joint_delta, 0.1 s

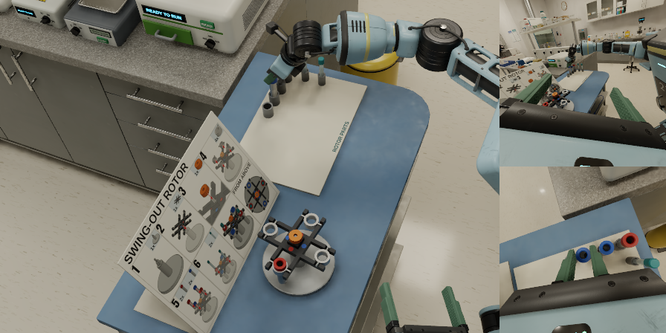R joints 115 60 -86 57 -109 66 33, 649 -633 1018, 46 -29 -84, -54 -84 0, 27. L joints 70 38 -13 120 115 -65 135, 425 115 1226, 6 -100 -7, -93 -3 -37, 110. Torso joints 430. Base. Camera 616 591 2296, 7 -59 -81, -99 4 -11

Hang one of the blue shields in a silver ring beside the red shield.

R545491515492498553477492 L500500500500500500500500 B500500500
